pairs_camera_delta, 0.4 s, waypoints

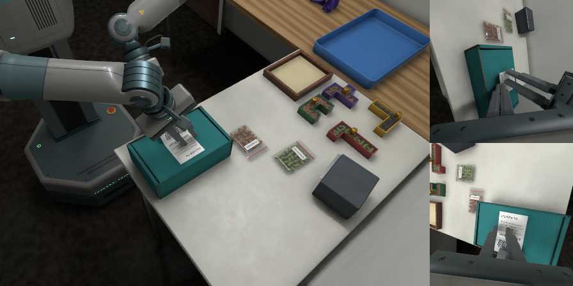R -72 -17 797, 25 35 90, -76 65 -5, 23. L -117 -50 808, 42 88 20, 43 0 -90, 0. Base. Camera 747, 6 -57 -82

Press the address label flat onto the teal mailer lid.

R: position x=+0 y=+2 z=+4 rotation rx=+0.2 ry=-0.2 rz=+0.0 grip=+1 | L: position x=+1 y=+0 z=-1 rotation rx=-0.1 ry=+0.3 rz=-0.1 grip=+13 | base forward=+0 left=+0 turn_left=+0.0
